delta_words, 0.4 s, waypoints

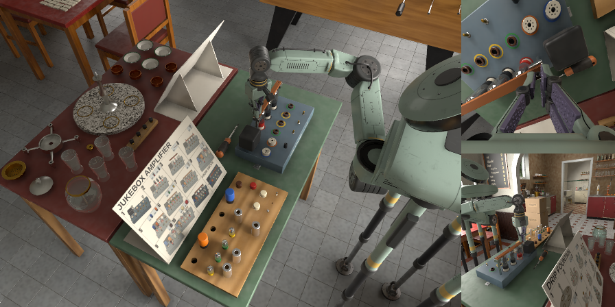R 83 1028 994, 0 100 0, -83 0 -56, 8. Base. Camera 1189, -1 79 61, 100 2 0

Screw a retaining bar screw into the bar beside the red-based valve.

R right 5 cw 55 close 2 B499500500
